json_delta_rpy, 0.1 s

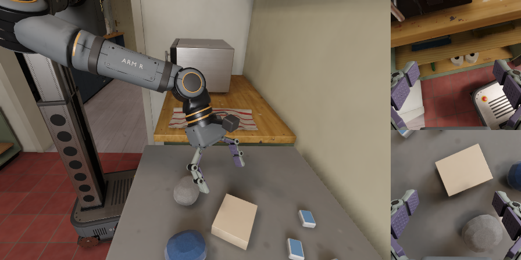R 435 -671 946, 29 -45 -84, -90 -44 -8, 106. L 296 225 916, 69 -25 -68, -40 -91 -7, 106. Camera 282 -965 1273, 22 83 -52, 97 -24 3

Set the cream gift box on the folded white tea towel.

{"right": {"position": {"x": 1.6, "y": -9.2, "z": -4.5}, "rotation": {"roll": -1.3, "pitch": -0.2, "yaw": 3.9}}}
